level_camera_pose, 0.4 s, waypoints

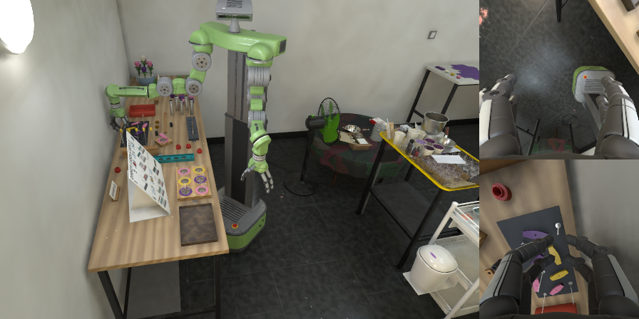R -727 1016 1715, 0 100 0, -100 0 2, 15, tips 18 -15 147, 18 16 147, -18 16 146, -18 -15 146. L 120 978 1163, 0 100 0, -81 0 59, 126, tips 18 74 147, 18 -74 147, -18 -74 147, -18 74 147. Base. Camera 1122, 2 58 81, 100 -4 0
R318754679500600500400500502015t500500500i500500500m500500500r500500500 L530745541500600500419500559126t500500500i500500500m500500500r500500500 B500500500

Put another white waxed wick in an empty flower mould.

R319762679
